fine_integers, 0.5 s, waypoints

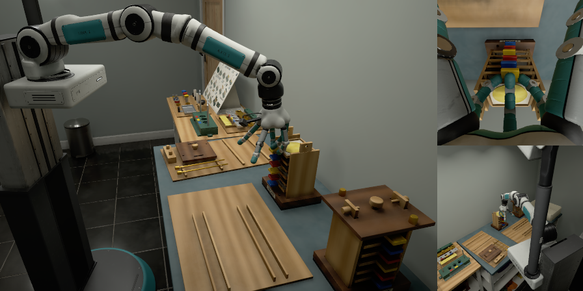R 819 -105 192, 14 4 -99, 60 79 11, 87, tips 0 -124 123, 114 -37 127, 15 16 146, 4 -7 134, -20 -9 146. Base. Camera 668 -1022 647, -3 90 -44, 100 3 -1
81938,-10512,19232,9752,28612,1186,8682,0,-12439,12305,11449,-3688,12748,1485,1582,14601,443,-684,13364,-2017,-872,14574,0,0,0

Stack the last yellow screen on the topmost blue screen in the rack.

81940,-10534,19234,9750,28599,1206,9441,0,-12414,12358,11784,-3840,12311,2021,2350,14503,540,-773,12906,-2903,-1115,14506,1,-1,0
